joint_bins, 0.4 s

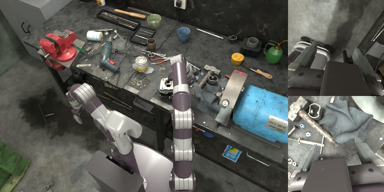R joints -32 31 -12 65 153 -88 -105, 502 -29 743, 34 -32 -88, -69 -72 0, 94. L joints 80 26 3 111 0 40 22, 128 561 462, 0 0 -100, 98 21 0, 94. Torso joints 408. Camera -277 -301 1763, 45 37 -81, 54 -84 -8

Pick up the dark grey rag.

151 124 131 134 141 124 140 255 128 128 128 128 128 128 128 255 128
